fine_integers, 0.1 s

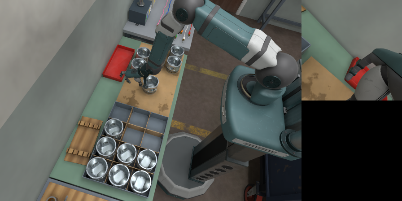R 559 -140 144, -4 -14 -99, 100 -9 -3, 81, tips 15 -1 124, 21 64 126, 4 126 121. Base. Camera 391 491 1069, 3 -51 -86, -96 -27 12
55923,-13951,14430,22537,20685,-1946,8129,1549,-121,12441,2111,6445,12556,415,12570,12094,0,0,0

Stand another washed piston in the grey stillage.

55927,-20933,14430,23099,19755,-2424,8180,1542,-123,12437,2099,6446,12567,413,12551,12102,0,0,0
